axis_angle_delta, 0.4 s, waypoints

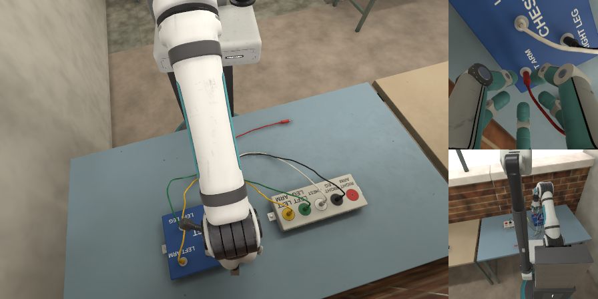R 685 72 941, 0 0 -100, -25 97 0, 38, tips 0 -26 146, 26 -8 146, 17 23 147, -15 21 147, -25 -8 146. Base. Camera 731 74 1522, -46 0 -89, 9 99 -5

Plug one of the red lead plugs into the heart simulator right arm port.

position: -0.1 -1.0 0.8; rotation: -0.17 0.94 -0.30 0.1; gripper: 3.6; thumb: 0.0 0.0 0.0; index: -0.2 0.1 0.1; middle: -0.2 -0.2 0.0; ring: 0.0 0.0 0.0; little: 0.0 0.0 0.0
base: 0.0 0.0 0.0
